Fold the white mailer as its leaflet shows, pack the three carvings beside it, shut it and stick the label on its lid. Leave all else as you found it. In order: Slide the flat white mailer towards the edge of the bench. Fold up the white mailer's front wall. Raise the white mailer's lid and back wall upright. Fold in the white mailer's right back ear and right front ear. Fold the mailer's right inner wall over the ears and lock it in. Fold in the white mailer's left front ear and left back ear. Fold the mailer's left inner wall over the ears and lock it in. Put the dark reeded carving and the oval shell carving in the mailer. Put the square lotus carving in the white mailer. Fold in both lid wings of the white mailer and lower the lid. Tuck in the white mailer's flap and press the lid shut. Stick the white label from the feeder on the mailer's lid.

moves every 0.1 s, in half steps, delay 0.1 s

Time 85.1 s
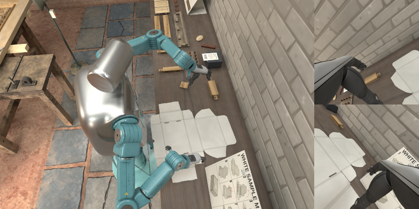C556 R527775335500600500594500533096t515488623i521606624m504606625e450740281 L544731439500600500405500467096t515512623i521394624m504394625e482697493

hold
B496500496
B485501486
B470502473
B456503462
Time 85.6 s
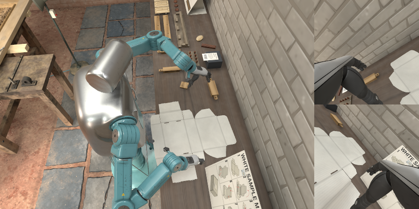C556 R523775332499600500595501530096t515488623i521606624m504606625e446740279 L542731435500600500405499470096t515512623i521394624m504394625e482697491

B447504454
B442504449
B442505449
B447504453
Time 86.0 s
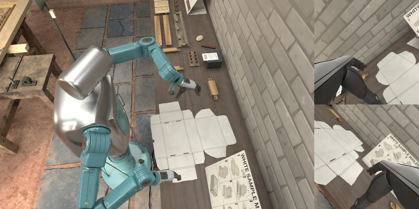C556 R489775313500600500599500516096t515488623i521606624m504606625e409740273 L523731412500600500401500484096t515512623i521394624m504394625e473697477

B456503460
B467502471
B482502483
hold
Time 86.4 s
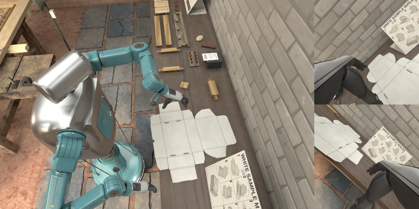C556 R462775302500600500600500505096t515488623i521606624m504606625e375740271 L506730397500600500400500495096t515512623i521394624m504394625e463697466

hold
hold
hold
hold
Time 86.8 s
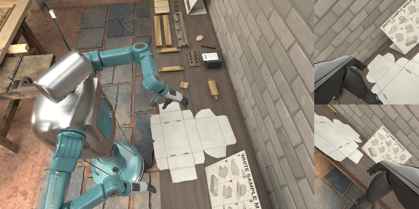C556 R462775302500600500600500505096t515488623i521606624m504606625e373740271 L507731397500600500400500495096t515512623i521394624m504394625e463697466

hold
hold
hold
hold
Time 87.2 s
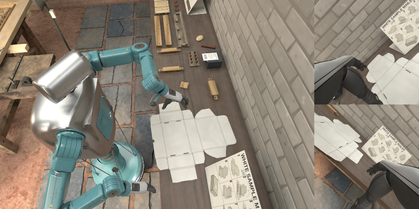C556 R462775302500600500600500505096t515488623i521606624m504606625e373740271 L507731397500600500400500495096t515512623i521394624m504394625e463697466

hold
L503504500498502501500
L504510502497502502500e498524504
L507516507492504503500e496544508
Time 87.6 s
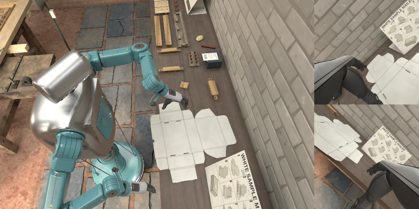C556 R462775302500600500600500505096t515488623i521606624m504606625e372740271 L507731397499600499400499496096t515512623i521394624m504394625e462697466

L512526511491506504500e491560511
L517534520489506505500e486570515
L519542531488504504500e478582518
L522554546488500504500e469592519
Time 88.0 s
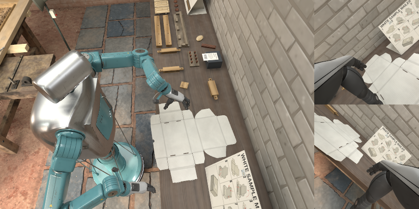C556 R462775302500600500600500505096t515488623i521606624m504606625e372740271 L510737400496600492400496500096t515512623i521394624m504394625e461709468

L523564560491498504500e462594519
L520574577495494506500e452594519
L513582588497492507500e445590519
L506588596500490507500e439582521
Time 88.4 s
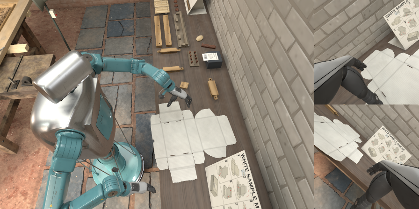C556 R462775302500600500600500505096t515488623i521606624m504606625e372740271 L514751414492599486400492498096t515512623i521394624m504394625e453728472

L497590600505488507500e438572519
L490584597507488507500e441562517
L485572586507490507500e446548514
L482558571507494507500e456536511
